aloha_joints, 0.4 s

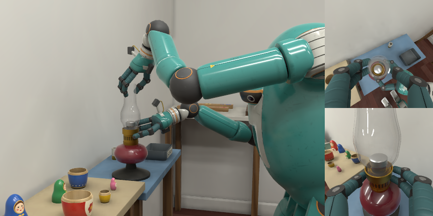R joints 17 13 -13 112 26 -47 80, 540 -83 151, 81 49 -32, 52 -86 1, 53, tips 0 -35 146, 12 37 147, -12 32 147. L joints 78 19 -38 89 -130 92 -62, 546 -77 303, 44 -35 -83, -62 -79 0, 35, tips 0 27 145, 12 -25 147, -12 -26 147. Torso joints 487. Base. Camera 286 1242 441, 11 -98 -15, -99 -11 0
[1.359, 0.327, -0.656, 1.554, -2.270, 1.606, -1.075, 0.28, 0.000, 0.027, 0.145, 0.012, -0.025, 0.147, -0.012, -0.026, 0.147, 0.294, 0.219, -0.220, 1.955, 0.456, -0.814, 1.399, 0.42, 0.000, -0.035, 0.146, 0.012, 0.037, 0.147, -0.012, 0.032, 0.147, 0.487, 0.000, 0.000, 0.000]

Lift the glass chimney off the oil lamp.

[1.380, 0.325, -0.650, 1.538, -2.254, 1.623, -1.077, 0.16, 0.000, 0.007, 0.138, 0.012, -0.010, 0.142, -0.012, -0.010, 0.142, 0.293, 0.219, -0.221, 1.953, 0.456, -0.812, 1.398, 0.25, 0.000, -0.013, 0.140, 0.012, 0.019, 0.143, -0.012, 0.016, 0.143, 0.487, 0.000, 0.000, 0.000]
